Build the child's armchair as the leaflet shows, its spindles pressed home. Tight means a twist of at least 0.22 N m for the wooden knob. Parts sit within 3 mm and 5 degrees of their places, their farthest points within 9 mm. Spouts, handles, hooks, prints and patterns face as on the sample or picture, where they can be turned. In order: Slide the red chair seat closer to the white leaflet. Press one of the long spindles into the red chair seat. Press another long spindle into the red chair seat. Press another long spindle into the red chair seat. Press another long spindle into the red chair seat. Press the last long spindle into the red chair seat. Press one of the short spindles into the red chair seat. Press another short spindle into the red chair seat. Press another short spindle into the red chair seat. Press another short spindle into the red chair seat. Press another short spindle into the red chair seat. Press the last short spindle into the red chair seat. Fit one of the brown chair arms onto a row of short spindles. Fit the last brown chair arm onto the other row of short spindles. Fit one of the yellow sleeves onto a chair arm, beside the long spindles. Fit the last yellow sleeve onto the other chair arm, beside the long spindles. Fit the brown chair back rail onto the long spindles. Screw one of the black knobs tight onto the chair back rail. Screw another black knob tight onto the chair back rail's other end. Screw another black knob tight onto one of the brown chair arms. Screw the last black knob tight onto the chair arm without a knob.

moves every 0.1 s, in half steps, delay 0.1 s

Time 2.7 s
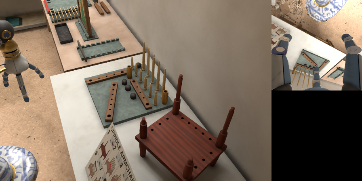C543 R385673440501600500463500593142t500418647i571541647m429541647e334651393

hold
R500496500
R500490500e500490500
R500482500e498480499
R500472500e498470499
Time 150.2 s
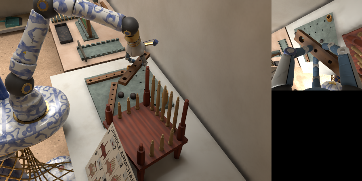C543 R502677494519592534455539420034t500479644i524511646m475511646e410602476

R490420419496534502500
R491436409496536502500
R495460405498536500500
R497480408498532500500
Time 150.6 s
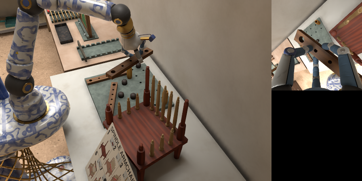C543 R500661475527592527434539435034t500479644i524511646m475511646e402597468

R497494428498524500500e495496492
R497502454498514502500
R499504480498506502500
R501502492498504500500
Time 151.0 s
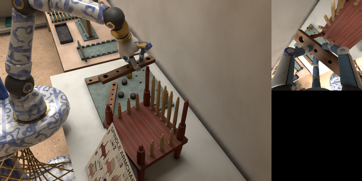C543 R499661461531592522425538446034t500479644i524511646m475511646e402596467

R500502498
R500500500
hold
hold
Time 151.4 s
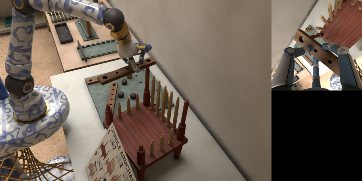C543 R500661460531592522424538447034t500479644i524511646m475511646e401596467

hold
R498502500
R498506498500498500500
R498508498
R498508498500498500500
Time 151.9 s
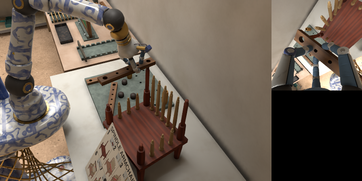C543 R499662460531592522425538447034t500479644i524511646m475511646e401596467

R498510498
R498510498502500498500
R498514498
R498518498
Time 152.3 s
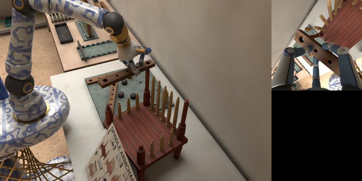C543 R499665460532592523425539446034t500479644i524511646m475511646e401596466

R500516500
R500514500
R500510498
R502504498
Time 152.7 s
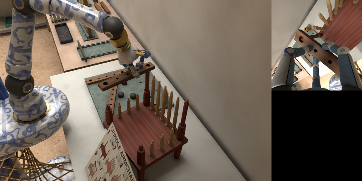C543 R499668459532592523425539447034t500479644i524511646m475511646e402596467

R502502500
R500502502
R498502502
hold
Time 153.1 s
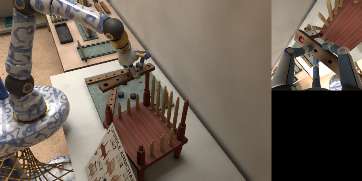C543 R499669460532592523425539446034t500479644i524511646m475511646e402596467

R498502498
hold
R500502498
R500504500
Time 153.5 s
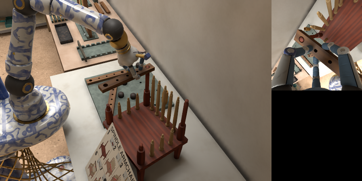C543 R499669459532592523425539446034t500479644i524511646m475511646e402596467

R500504500
hold
hold
R500508500
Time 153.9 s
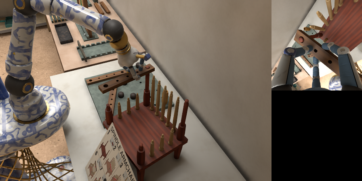C543 R499670459532592523425539446034t500479644i524511646m475511646e402596467

R500518500
R500528500
R500536500
R498540500
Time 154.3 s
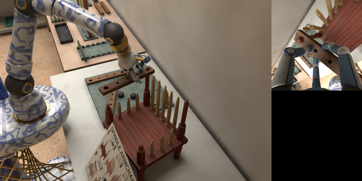C543 R499675460532592523425539446034t500479644i524511646m475511646e404597468

R500542498
R500542500
R498540500500502500500
R498538500
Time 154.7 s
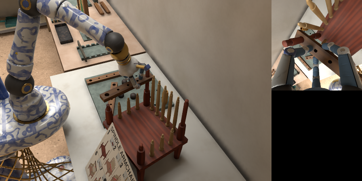C543 R499685460532592523425539447034t500479644i524511646m475511646e407598469

R498534500
R500524500
R500514500
hold
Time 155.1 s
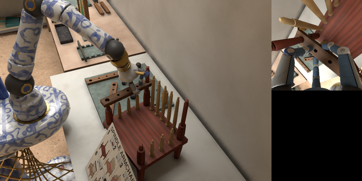C543 R499692460532592523425540447034t500479644i524511646m475511646e409600470

hold
hold
R500504500500498500500
R502508498
R502514498
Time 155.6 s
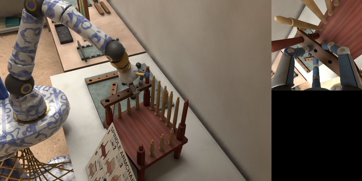C543 R499693460532592523425540446034t500479644i524511646m475511646e410600470

R500516500
R498516500
R498514500
R500510498
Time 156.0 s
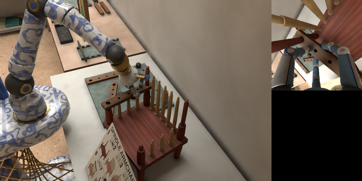C543 R499696460532592523425540446033t500479644i524510646m475511646e412601471

R502506498
R502502500
R500502502i490498497
hold
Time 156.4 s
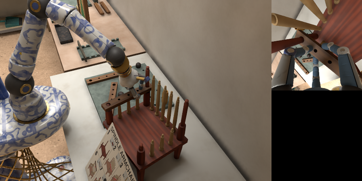C543 R499698460532592523425540446033t500480644i524510646m475511646e412601471

R498502502
R498502500
R498502498
R500502498
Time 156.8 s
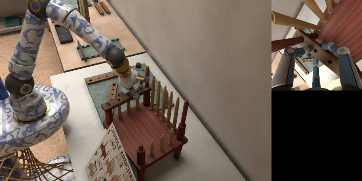C543 R499698460532592523425540446033t500480644i524510646m475511646e412601471

R502504500
hold
hold
hold
R500508500
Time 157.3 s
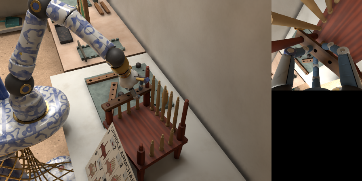C543 R499699460532592523425540446033t500479644i524510646m475510646e413602471

R500514500502500500500
R500516500
R502516500
R502516502
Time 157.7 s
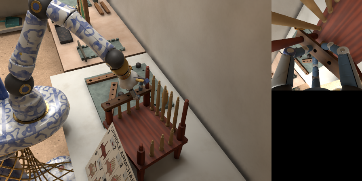C543 R499700460533591524426541447033t500479644i524509646m475509645e414602471

hold
hold
hold
R500500500500498496500
R498492498503498490500
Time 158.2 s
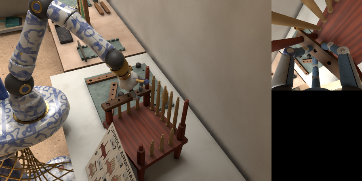C543 R499700460533591524426541447033t500479644i524509646m475509645e413601470

R498492496503500492500
hold
R502498500500500498500
hold
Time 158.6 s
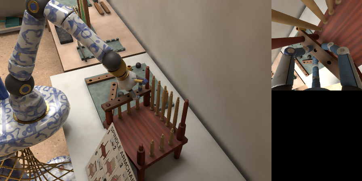C543 R499700460537589526428545447033t500480644i524510646m474510646e412600468

hold
hold
R500500500
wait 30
R500500500
R500502498500500498500
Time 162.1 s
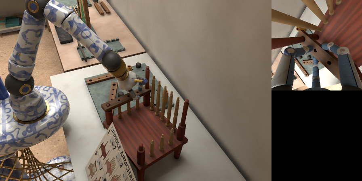C543 R499700460538589526429546447033t500480644i524511646m474510646e412600468

R500504498500498496500
R500506498500498494500
R500506498m511499497
R500504500502500498500
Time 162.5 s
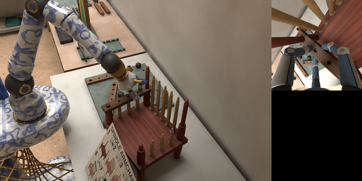C543 R499701459540588526430548447032t500480644i523510646m474509646e411600467

hold
R500502500
hold
hold
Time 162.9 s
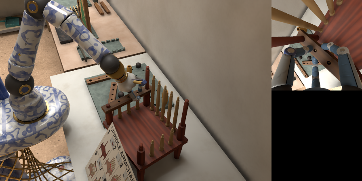C543 R499701459541587527431549447033t500480644i523510646m474509646e412600467

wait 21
R500498500m510498497
Rt500497501i494500498m507500498
R500496500t500492502i500504500m501503500
R500494500t500488502i505506501m497506501
R500490500i505506501m497506501
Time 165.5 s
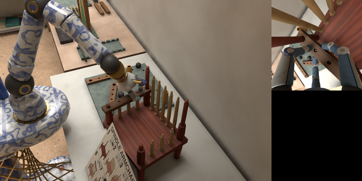C543 R499701460541587527431549447041t500472646i525513646m473512646e411600467

R500482500i505505501m498506501
R495472508498496500500i502502500
R490466521494490498500t500497501i502501500m498502500
R476476548490480495500t500496501i502501500m497501500
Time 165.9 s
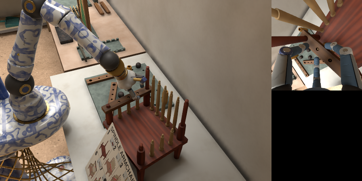C543 R498696461540587527432548445051t500467646i529517647m471517647e407597466

R465492574484470493500t500497500i502501500
R455506595481460491500
R450518607479454490500
R450526609479454490500
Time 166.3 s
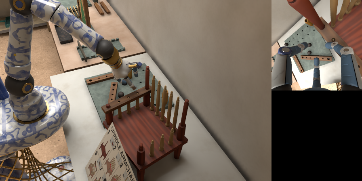C543 R490695478539588526452544424056t500464647i531518647m468518647e397595466

R452532607477452490500
R456542605477452490500
R460552603479452490500
R464560604479452490500
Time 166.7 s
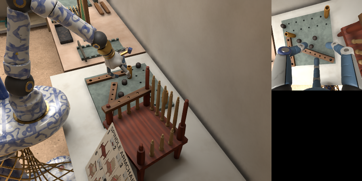C543 R480704502537590524487530406056t500464647i531518647m468518647e396597475

R464562602479452490500
R467564600477450490500
R467566600477450488500
R467568600477450488500
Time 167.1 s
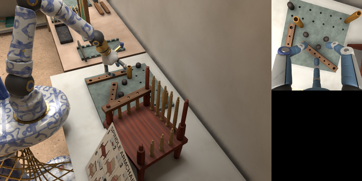C543 R473718525535591520525512404056t500464647i531518647m468518647e396606492

R469566598477448490500
R469566598477448490500
R469568594479450488500
R474568582483456491500
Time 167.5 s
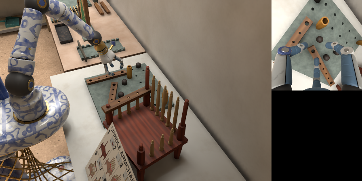C543 R465733547535592517561491421056t500464647i531518647m468518647e393620509

R479564567484466493500
R489550541490478495500
R495536520496488496500
R500520504500496498500
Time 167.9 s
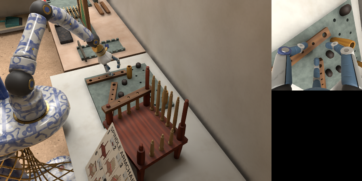C543 R461746560536592515576480438056t500464647i531518647m468518647e392631518

R500510502
R500504500
hold
hold
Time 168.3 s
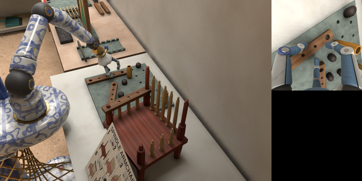C543 R461748561537592516576480439056t500464647i531518647m468518647e392632518

hold
R500510502
R500520504
R500526502
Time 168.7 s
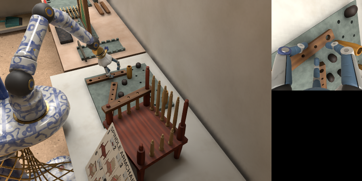C543 R461751561537592516576480439056t500464647i531518647m468518647e393634519

R500528500
R498520500
hold
R500500500
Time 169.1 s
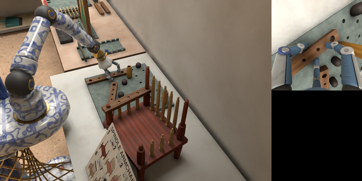C543 R461755561537592516576480439056t500464647i531518647m468518647e394637520

Rt500503500i497498500m503498500
Rt500508500i492495500m508496500
Rt500512500i490494500m511494500
Rt500503500i496497499m505498499
Rt500505498i493496497m507495497
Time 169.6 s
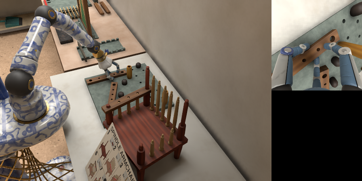C543 R461755561537592516576480439041t500471647i524514647m475515648e394637520

Rt500506497i493496496m509493495
hold
Rt500508498i495497499m509492497
Ri497499500m508492497
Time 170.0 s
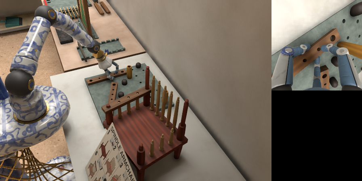C543 R461755561537592516576480439035t500471646i518510643m477515646e394637520

Rt500509497i498499500
Rm508491496
R500498500
R500492500
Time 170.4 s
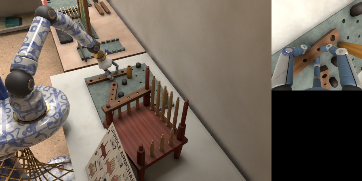C543 R461755561537592516576480439034t500472646i517510644m477515647e394637520

R500482498m508490496
R497466492
R489450481
R481438460500498502500i500499500m507489496
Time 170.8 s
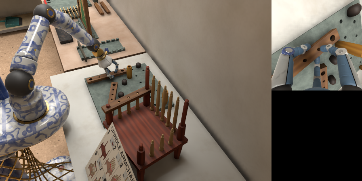C543 R461749560537592516576480439034t500472646i516510644m477515647e392631517

R472432440
R466428423500498500500
R462428415498496500500
R473430408498496502500
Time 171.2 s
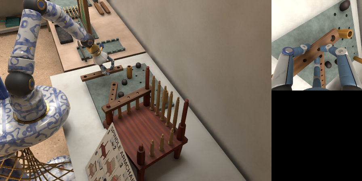C543 R454734546536591517578480440034t500472646i516509644m476515647e387613503

R491432405498496502500
R515436403498496502500
R533438402498496502500
R543440403498496502500
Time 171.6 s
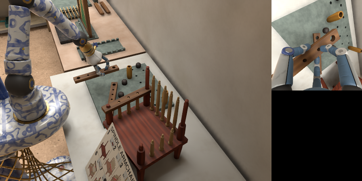C543 R453720525535592519580481443034t500472646i516509644m476515647e388599483

R547440401498496500500
R547440401498496500500
R549438401498496502500i501500500m507489496
R551440402498496502500
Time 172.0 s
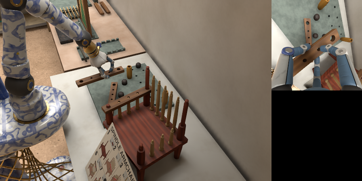C543 R463706503534592520582481446034t500472646i516509644m476514647e389592463

R549440401498496500500
R549438401498496500500
R549438401498496500500
R549440401498496500500
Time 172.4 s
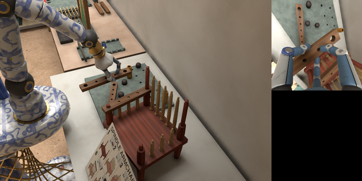C543 R473693482533592521584481449034t500472646i516509644m476514647e387590450

R549440401498496502500
R549440401498496502500
R549440403498496500500
R551442403498496500500e538508531
